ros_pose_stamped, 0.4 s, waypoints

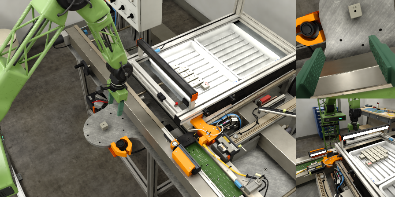R 678 110 154, -17 -2 -99, -9 100 -1, 75. Base. Camera 344 -884 1380, 30 59 -74, 89 -45 0
pose: {position: {x: 0.6782, y: 0.1103, z: 0.1537}, orientation: {x: 0.045, y: -0.995, z: 0.007, w: 0.085}}
gripper: {position: 0.0754}
base: {forward: 0.0000, left: 0.0000, turn_left: 0.000}

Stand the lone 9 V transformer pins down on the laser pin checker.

pose: {position: {x: 0.6194, y: 0.1400, z: 0.0571}, orientation: {x: 0.053, y: -0.993, z: 0.006, w: 0.103}}
gripper: {position: 0.0677}
